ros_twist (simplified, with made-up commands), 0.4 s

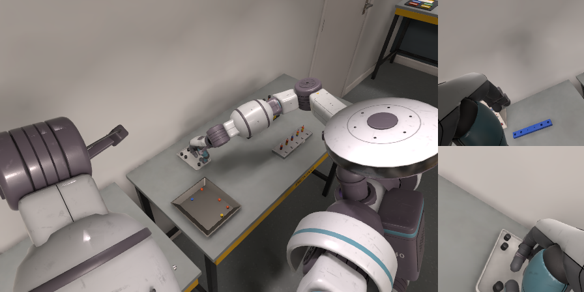R 780 -183 36, 3 1 -100, 97 -25 2, 6, tips 24 39 133, 26 77 136, 9 54 93. L 502 515 675, 0 0 -100, -100 0 0, 119, tips 21 14 152, 30 -130 154, 6 -130 154. Base. Camera 99 610 1130, 41 -59 -70, -83 -56 -2

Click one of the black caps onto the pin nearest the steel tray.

right_twist: {linear: {x: -0.018, y: 0.006, z: -0.008}, angular: {x: 0.00, y: 0.04, z: -0.27}}
right_gripper: {position: 0.006}
right_thumb: {thumb_x: 0.000, thumb_y: 0.000, thumb_z: 0.000}
right_index: {index_x: 0.000, index_y: 0.000, index_z: 0.000}
right_middle: {middle_x: 0.000, middle_y: 0.000, middle_z: 0.000}
left_twist: {linear: {x: 0.000, y: 0.000, z: 0.000}, angular: {x: 0.00, y: 0.00, z: 0.00}}
left_gripper: {position: 0.119}
left_thumb: {thumb_x: 0.000, thumb_y: 0.000, thumb_z: 0.000}
left_index: {index_x: 0.000, index_y: 0.000, index_z: 0.000}
left_middle: {middle_x: 0.000, middle_y: 0.000, middle_z: 0.000}
cmd_vel: {linear: {x: 0.000, y: 0.000}, angular: {z: 0.000}}
